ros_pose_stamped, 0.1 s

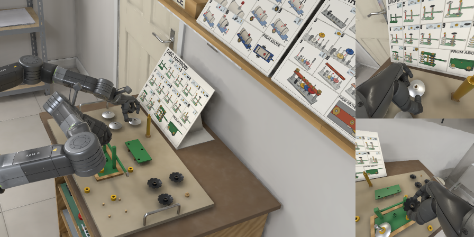R 481 -55 185, 30 29 -91, 71 -71 1, 20, tips 15 23 124, 15 73 125, 6 44 66, -10 42 59, -21 41 53. L 727 198 52, 28 -33 -90, -77 -64 0, 34, tips 15 -13 110, 15 -80 111, 6 -44 74, -10 -40 66, -21 -39 59. Base. Camera 64 -1255 1157, 43 70 -56, 88 -46 9
right_pose: {position: {x: 0.4813, y: -0.0554, z: 0.1846}, orientation: {x: -0.901, y: -0.375, z: -0.202, w: 0.079}}
right_gripper: {position: 0.0204}
right_thumb: {thumb_x: 0.0152, thumb_y: 0.0232, thumb_z: 0.1243}
right_index: {index_x: 0.0151, index_y: 0.0731, index_z: 0.1255}
right_middle: {middle_x: 0.0062, middle_y: 0.0440, middle_z: 0.0664}
right_ring: {ring_x: -0.0098, ring_y: 0.0417, ring_z: 0.0588}
right_little: {little_x: -0.0214, little_y: 0.0409, little_z: 0.0530}
left_pose: {position: {x: 0.7270, y: 0.1975, z: 0.0518}, orientation: {x: 0.885, y: -0.412, z: 0.198, w: 0.091}}
left_gripper: {position: 0.0339}
left_thumb: {thumb_x: 0.0147, thumb_y: -0.0131, thumb_z: 0.1099}
left_index: {index_x: 0.0151, index_y: -0.0802, index_z: 0.1109}
left_middle: {middle_x: 0.0063, middle_y: -0.0438, middle_z: 0.0739}
left_ring: {ring_x: -0.0099, ring_y: -0.0403, ring_z: 0.0660}
left_little: {little_x: -0.0212, little_y: -0.0390, little_z: 0.0593}
base: {forward: 0.0000, left: 0.0000, turn_left: 0.000}

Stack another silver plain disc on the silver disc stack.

right_pose: {position: {x: 0.4815, y: -0.0540, z: 0.1787}, orientation: {x: -0.901, y: -0.375, z: -0.202, w: 0.079}}
right_gripper: {position: 0.0060}
right_thumb: {thumb_x: 0.0154, thumb_y: 0.0285, thumb_z: 0.1233}
right_index: {index_x: 0.0156, index_y: 0.0682, index_z: 0.1247}
right_middle: {middle_x: 0.0062, middle_y: 0.0439, middle_z: 0.0665}
right_ring: {ring_x: -0.0099, ring_y: 0.0419, ring_z: 0.0584}
right_little: {little_x: -0.0211, little_y: 0.0409, little_z: 0.0525}
left_pose: {position: {x: 0.7304, y: 0.1960, z: 0.0418}, orientation: {x: 0.885, y: -0.412, z: 0.198, w: 0.091}}
left_thumb: {thumb_x: 0.0147, thumb_y: -0.0132, thumb_z: 0.1100}
left_index: {index_x: 0.0150, index_y: -0.0804, index_z: 0.1109}
left_middle: {middle_x: 0.0063, middle_y: -0.0437, middle_z: 0.0735}
left_ring: {ring_x: -0.0099, ring_y: -0.0405, ring_z: 0.0655}
left_little: {little_x: -0.0209, little_y: -0.0391, little_z: 0.0594}
base: {forward: -0.0001, left: 0.0000, turn_left: 0.000}
